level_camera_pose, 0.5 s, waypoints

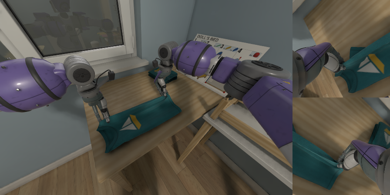R 96 354 413, 30 82 -49, -43 57 70, 0, tips 14 36 125, 21 49 125, 3 48 125, -12 47 121. L -168 353 249, 29 82 -49, 43 -57 -71, 0, tips 15 -36 125, 21 -51 125, 8 -50 126, -13 -47 121. Base. Head -12 42. Camera 1187, 0 67 74, 100 0 0
R524588353530582451457557570000t500500500i500500500m500500500r500500500 L458588312529582451543443429000t500500500i500500500m500500500r500500500 B500500500 E500500

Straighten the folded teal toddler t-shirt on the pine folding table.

R523590354t506538480i497477488m502490495 L457590313529582451542443430000t504460479i498521489m497512493 E496500
